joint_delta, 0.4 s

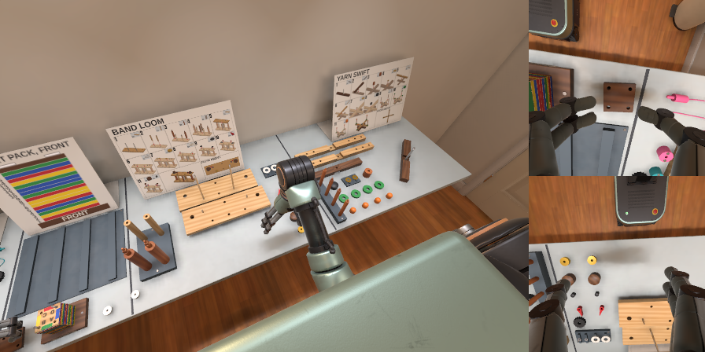R joints -1 -6 116 -6 -115 -93, 393 -216 135, 0 0 -100, 0 100 0, 126, tips 0 -75 146, 12 74 147, -12 74 147. L joints 7 47 60 48 -77 -107, 401 608 42, 0 0 -100, -9 100 0, 52, tips 0 35 132, 12 -34 133, -12 -34 133. Torso joints 887. Base. Camera 121 -26 787, 56 -23 -80, -38 -92 0

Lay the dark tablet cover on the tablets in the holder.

R500500499500500500500 L522482458482515477501t500501500i500500499m500499500 B500500500
